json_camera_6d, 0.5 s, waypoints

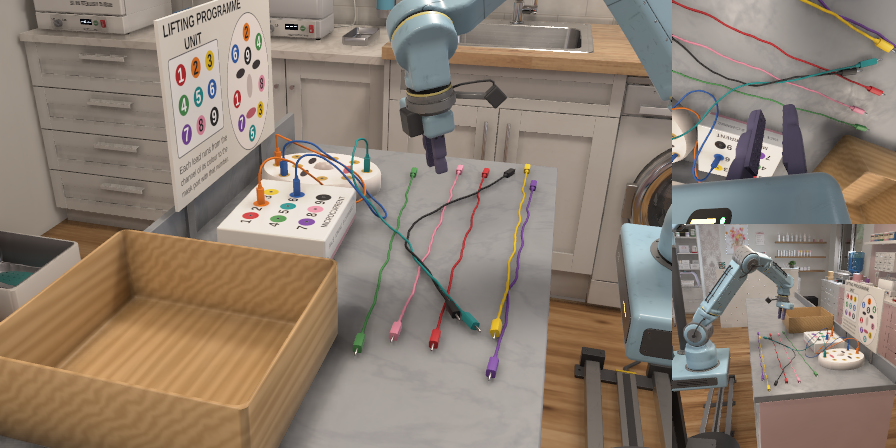R 151 -89 1031, 19 85 48, 29 42 -86, 20. Base. Camera 554, 0 -90 -44
{"arm": {"position": [0.151, -0.089, 1.031], "rotation": [0.938, -0.306, 0.166, 0.289, 0.420, -0.860], "gripper": 0.020}, "base": [0.000, 0.000, 0.000]}

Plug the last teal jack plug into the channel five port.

{"arm": {"position": [0.178, -0.032, 0.962], "rotation": [0.621, -0.258, 0.740, 0.781, 0.271, -0.562], "gripper": 0.020}, "base": [0.000, 0.000, 0.000]}
